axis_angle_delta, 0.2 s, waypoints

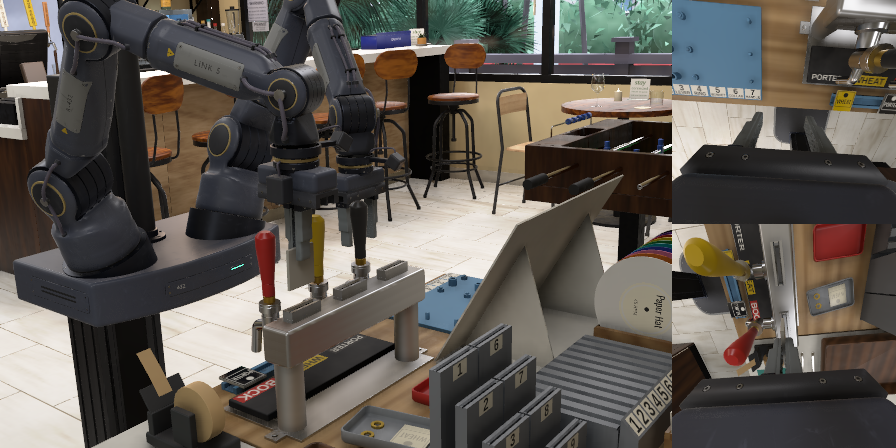R 542 -151 256, -3 0 -100, 100 -2 -3, 4. L 389 176 177, 2 0 -100, -2 -100 0, 60. Base. Camera 1292 -952 579, -63 74 -25, 77 64 -4

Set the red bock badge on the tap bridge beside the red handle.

right position: 0.0 0.0 -0.7; rotation: 0.21 -0.48 0.85 1.9; gripper: 0.0
left position: -0.2 0.1 -0.7; rotation: -0.06 0.53 0.85 1.5
base: 0.0 0.0 0.0
